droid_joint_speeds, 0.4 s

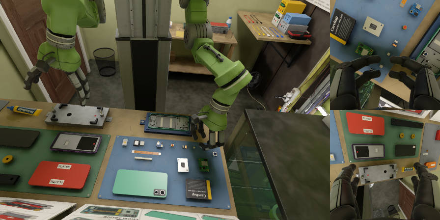R joints -1 -64 96 84 101 146 -146, 355 -276 202, 6 -33 -94, -19 -93 31, 126, tips 18 -74 147, 18 74 147, -18 74 147, -18 -74 147. L joints 2 -28 63 65 47 -113 53, 469 165 41, 13 -17 -98, -95 -30 -8, 16, tips 18 16 131, 18 -16 131, -18 -17 131, -18 16 131. Torso joints 771. Base. Camera 797 -47 550, -69 15 -71, 14 99 7

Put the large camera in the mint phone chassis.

[0.00, 0.00, 0.00, 0.00, 0.00, 0.00, 0.00, 0.00, 0.000, 0.000, 0.000, 0.000, 0.000, 0.000, 0.000, 0.000, 0.000, 0.000, 0.000, 0.000, 0.12, 0.46, -0.19, -0.33, 0.18, -0.28, -0.66, 0.87, 0.000, 0.000, 0.000, 0.000, 0.000, 0.000, 0.000, 0.000, 0.000, 0.000, 0.000, 0.000, 0.000, 0.000, 0.000, 0.000]
